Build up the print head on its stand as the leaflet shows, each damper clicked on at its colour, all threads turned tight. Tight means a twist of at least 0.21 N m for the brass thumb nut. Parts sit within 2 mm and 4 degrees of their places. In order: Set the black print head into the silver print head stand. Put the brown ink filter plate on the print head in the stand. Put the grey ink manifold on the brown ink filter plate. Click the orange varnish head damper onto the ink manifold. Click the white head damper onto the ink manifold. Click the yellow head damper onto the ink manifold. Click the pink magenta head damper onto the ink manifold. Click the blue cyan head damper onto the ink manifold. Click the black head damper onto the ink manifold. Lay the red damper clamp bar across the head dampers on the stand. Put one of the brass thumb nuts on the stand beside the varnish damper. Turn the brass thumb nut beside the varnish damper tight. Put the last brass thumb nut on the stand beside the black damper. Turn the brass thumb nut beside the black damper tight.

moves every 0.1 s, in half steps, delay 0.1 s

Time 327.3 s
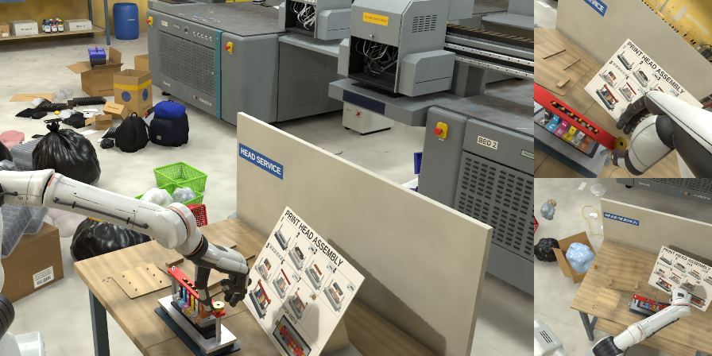C522 R479722595501600500581499559042t519533677i533596678m509596678r486557594l470556584e353639573

R465498443t501502500
R509496428
R550500449t499499500m499492497
R571502495i499494499m499490497
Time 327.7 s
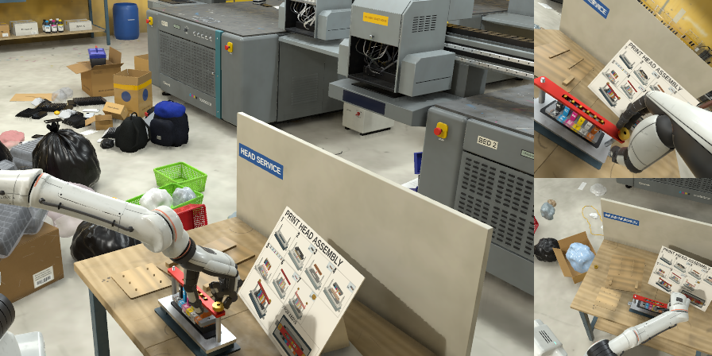C522 R475721588502600500581498559044t522537677i535601679m509604680r486557594l470556584e349639572

R546502529i499493499m500498499
R492500536i500498500m500501500
R463496539i501500500
R469496549i500501500
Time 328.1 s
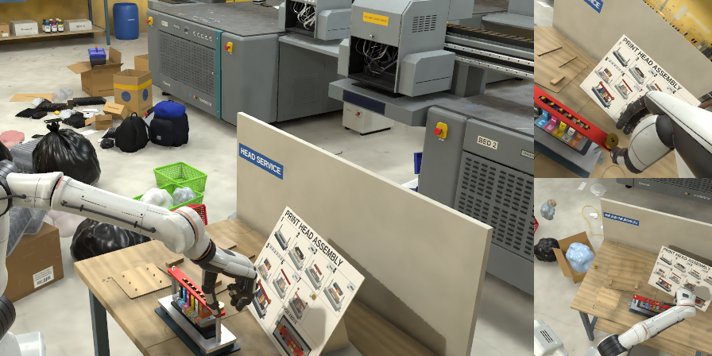C522 R483722590500600500581500559038t519536677i533595678m509595677r486557594l470556584e357640572

R471498532t504503499
R454500485t504505499
R465498443t501502500
R509498428
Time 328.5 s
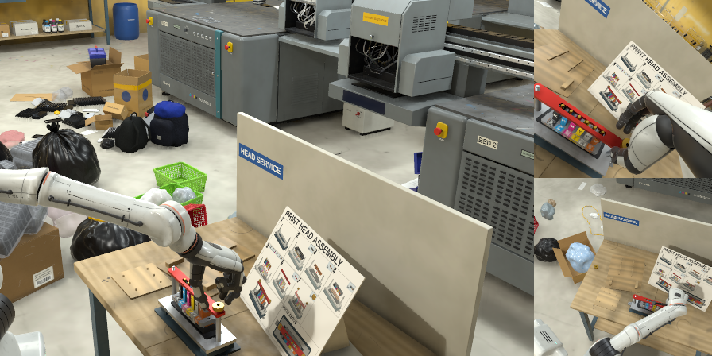C522 R474722594501600499581499559038t522537676i534596678m509597678r486557594l470556584e348639573

R550500449m499492498
R571502495t499500500m500490498
R546502529i499493499m500497500
R495500536i500498500m500500501
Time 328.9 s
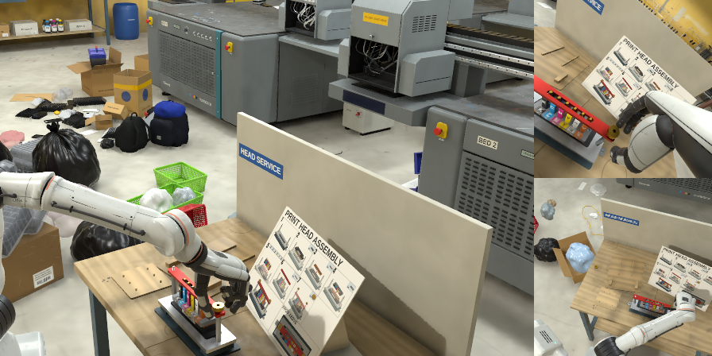C522 R482721586501600500581499559038t522537677i534597678m509596678r486557594l470556584e356640571

R463496539i500499500m500501500
R468496551i500501500m500501500
R471498534t504503500
R455500483t504505499
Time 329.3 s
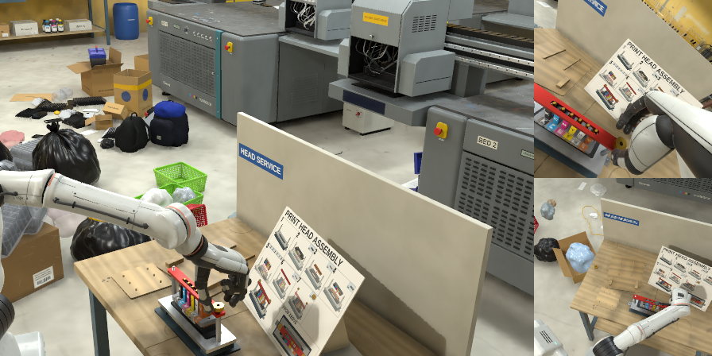C522 R479722595501600500581499559041t519533677i534595678m509596678r486557594l470556584e353639573

R466500441t501502500
R507498427
R550500449t499499500m499492498
R571502495m499490497
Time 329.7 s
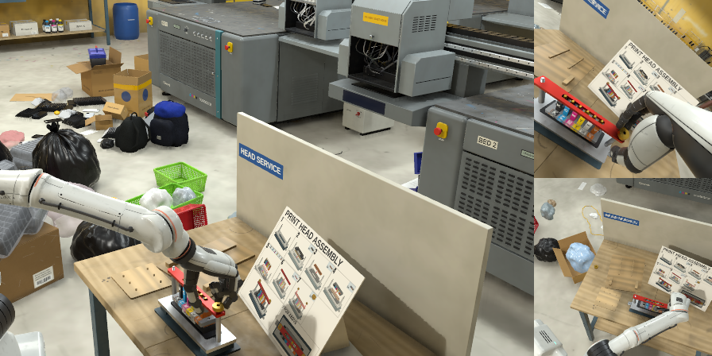C522 R475721587502600500581498559044t522537677i535601679m509604680r486557594l470556584e349639572

R548502530i498493499m500498499
R494500537i500498500
R463496539m500501501
R468496551i500501500
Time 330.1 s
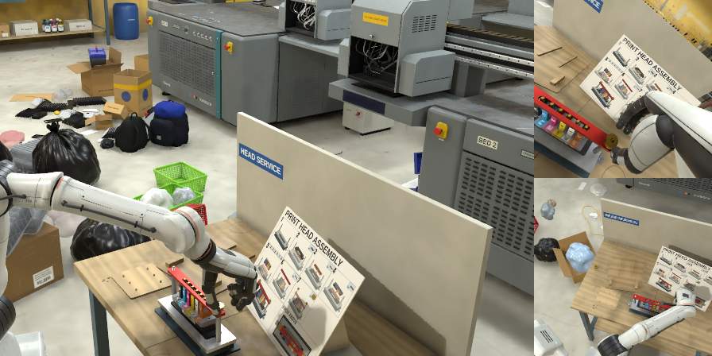C522 R483722590500600500581500559038t519536676i533595678m509595677r486557594l470556584e357640572

R471500534t504503500
R452500484t503505500
R466498441t501502500
R509496428
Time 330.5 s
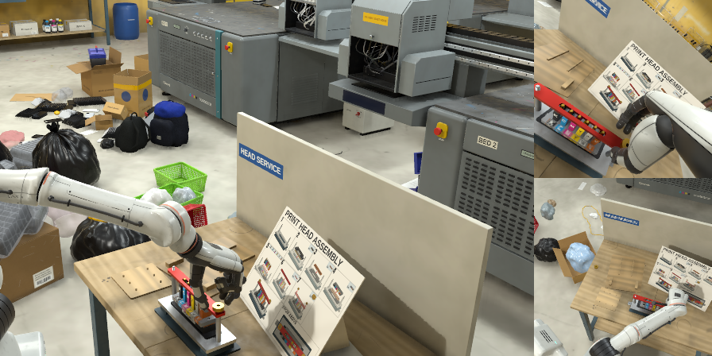C522 R474722594501600499581499559038t522537677i533596678m509596678r486557594l470556584e348639573

R550500449m500492497
R571502495t499499500i499494499m500490497
R548502530i499493499m500498499
R494500537i500498500
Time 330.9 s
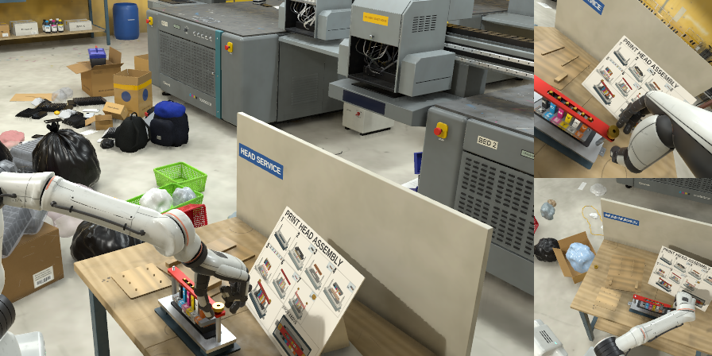C522 R482721586501600500581499559038t522537677i534597678m509596678r486557594l470556584e356640571

R464496538m500501500
R469496549t503501500i500501500
R471500534t504503500
R454500485t504505499
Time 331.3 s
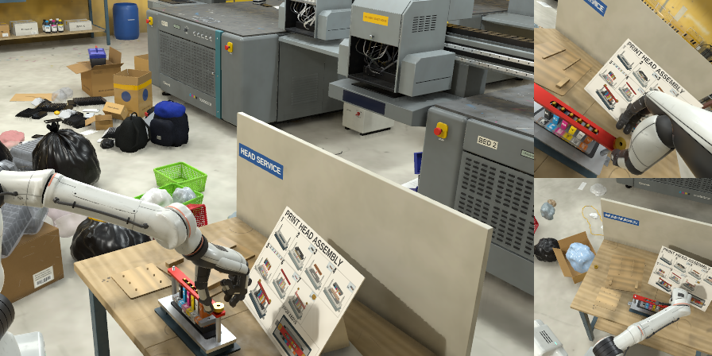C522 R479722595501600500581499559041t519533677i534595678m509596677r486557594l470556584e353639573

R465498443
R507496427t500501500
R551500448t499499500
R571502495m499490497
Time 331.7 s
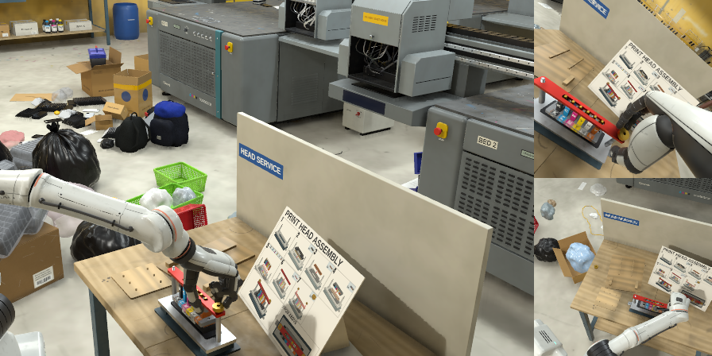C522 R474721588502600500581498559044t523538676i535601679m510604680r486557594l470556584e349639572

R560502523i498493499m500498500
R529500518i500498500
R506498506m500501501
Ri500501500
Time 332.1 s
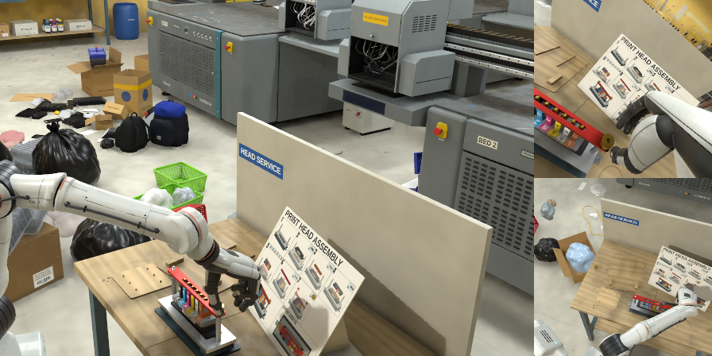C522 R486722588500600500581500559037t522537676i533595678m509595678r486557594l470556584e360641571

Ri500501500
R486498506
R461498518
R457498534
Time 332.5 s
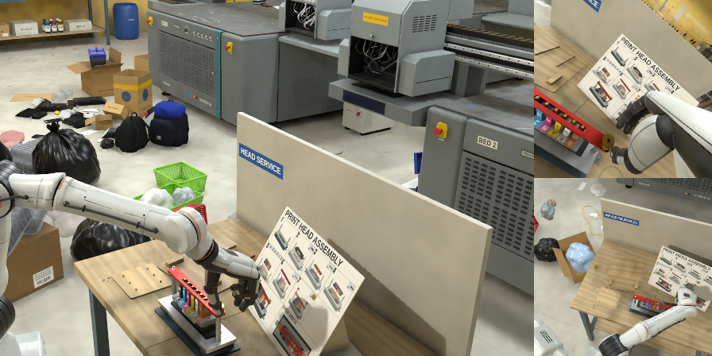C522 R485722589501600500581499559038t521536676i534596678m509596678r486557594l470556584e359640572

R471498550
R471498532t503503500
R453498482t503505500
R465498443
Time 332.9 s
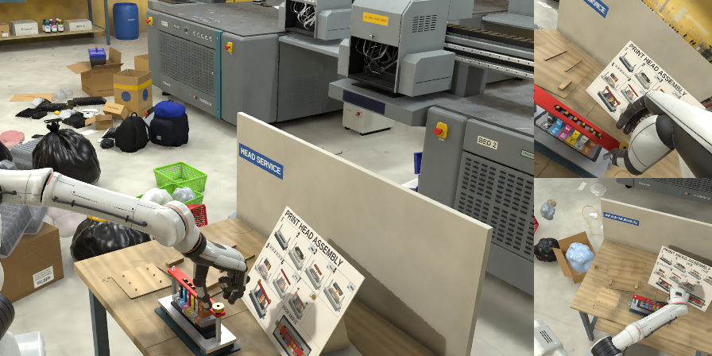C522 R477722596501600499581499559040t521535677i534596678m509596678r486557594l470556584e351639573

R509498428t500501500
R550502449t499500500
R572502493m499490497
R549500528i498493499m500497499
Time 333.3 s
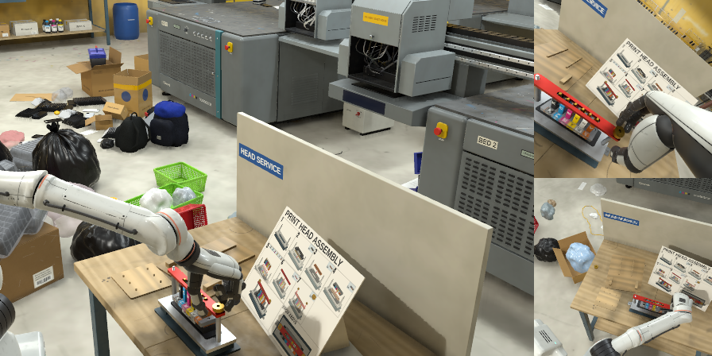C522 R478721586502600500580498560041t522537677i535602679m509598678r486557594l470556584e352639572

R495500536i500498500m501500500
R463498539m500501500
R468498551t503500500i500501500
R471498534t505503500m500501500
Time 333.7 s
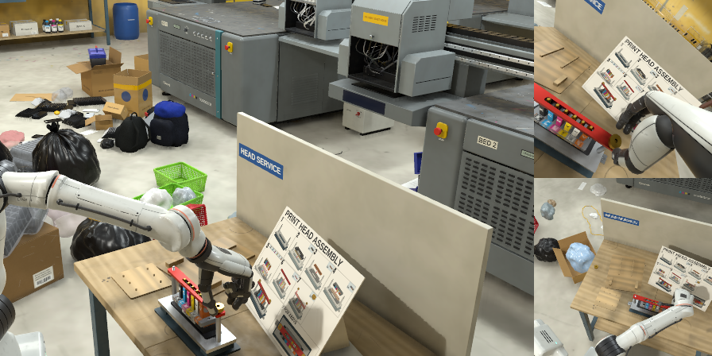C522 R480722591501600500581499559040t518534677i534595678m509595678r486557594l470556584e355639572

R453498482t504505499
R464498440t501502500
R507498427t499500500
R550502449m499492498
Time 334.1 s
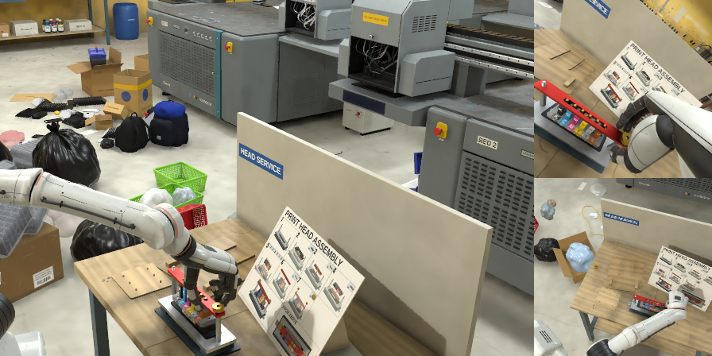C522 R473721591502600500581498559041t523537677i533596678m510604680r486557594l470556584e347638573

R574502494m498488497
R549500526i498493499m499496499
R493500535i500498500m500500501
R463496539m501502501
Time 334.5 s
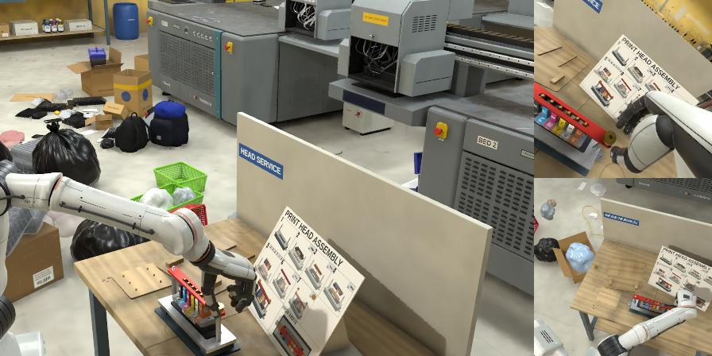C522 R484722588500600500581500559037t521537677i533596678m508595677r486557594l470556584e358640572

R469496549i500501500
R471500532t504503500
R455500483t503505499
R465498443t501501500
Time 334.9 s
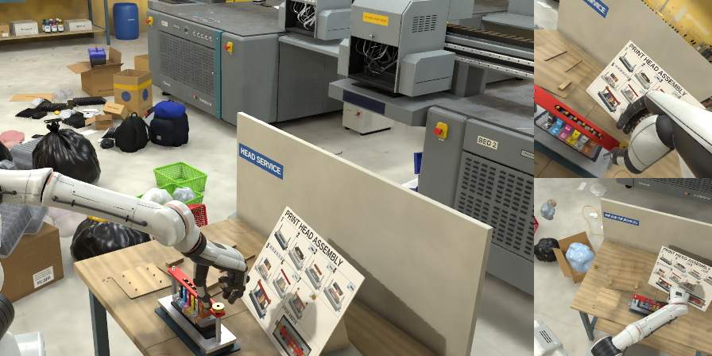C522 R477722596501600499581499559039t521536677i533596678m509597678r486557594l470556584e351639573

R507496427t499500500
R551500448m499492498
R574502494m498488497
R549502526i498493499m499497499
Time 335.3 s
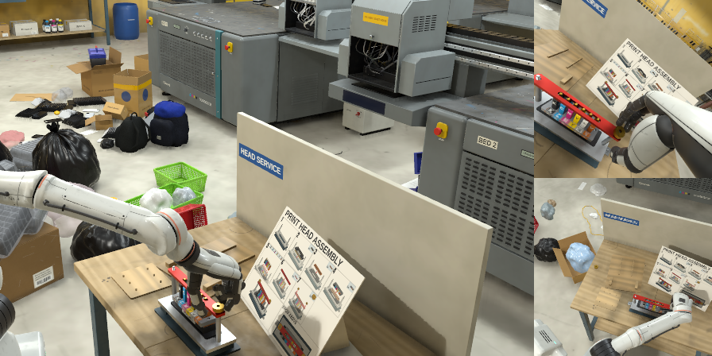C522 R478721586502600500580498560042t521537677i535602679m510598679r486557594l470556584e352639572

R493500535i500498500
R461496538m500501500
R468496551i500501500
R485500533t504502499
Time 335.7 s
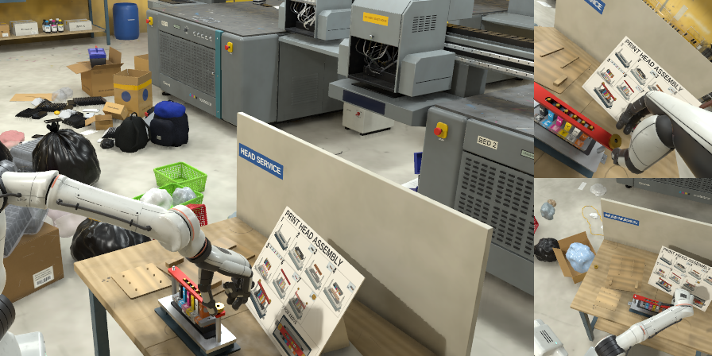C522 R480722591501600500581499559039t518535677i533595678m509595678r486557594l470556584e354639572

R493500478t503505499
R496498452503492499500
R497498471503478499500t500501500
R499500493503468499500t499499500
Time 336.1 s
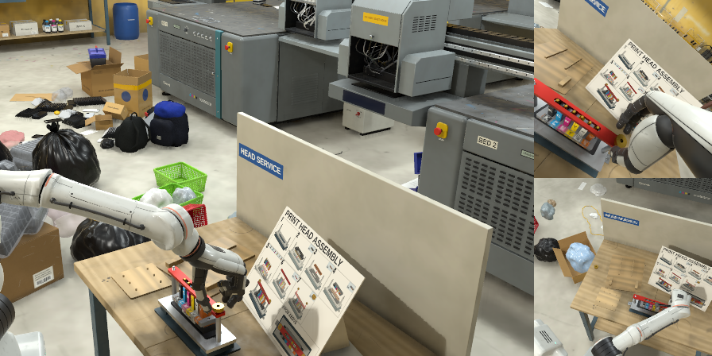C522 R478722591502600500579498561037t522537676i533596678m509596678r486557594l470556584e352639572

R500500500503466499500
R498500499503466499500
R499500497503466499500
R499500497503466499500
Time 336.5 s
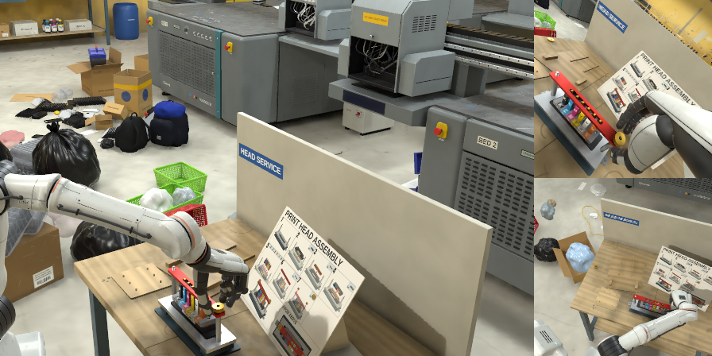C522 R478722590503600502562497579038t521537676i533596678m509596678r486557594l470556584e359640571

R501500498503468499500
R499500497502466501500
R498500499504466502500
R500500500504466500500
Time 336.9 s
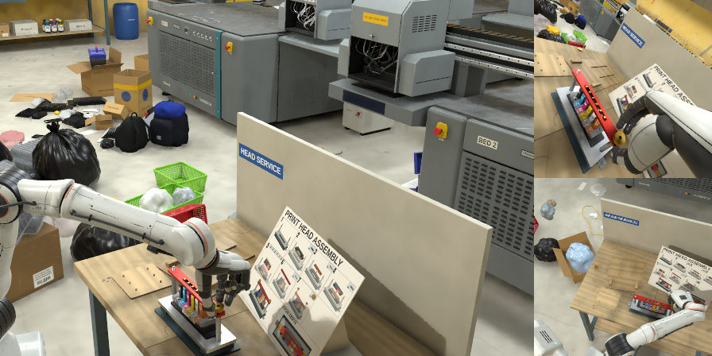C522 R478722590503600504539495592038t521536676i533596678m509596678r486557594l470556584e367643569

R500500500503466499500
R498500499502474501500
R498500499
hold
